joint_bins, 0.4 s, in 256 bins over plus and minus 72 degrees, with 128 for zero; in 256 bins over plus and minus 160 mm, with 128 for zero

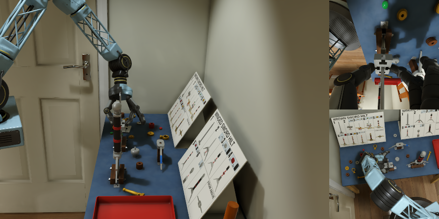R joints -37 39 -27 111 -13 51 44, 605 33 130, -16 -49 -86, 93 -36 3, 37, tips 0 -35 176, 30 102 173, 0 25 178, -30 102 172. Torso joints 448. Camera 113 -1361 791, 42 82 -37, 90 -44 4

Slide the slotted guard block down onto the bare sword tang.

128 129 128 128 128 127 128 36 128 128 128 128 129 128 128 128 128 128 129 128 128
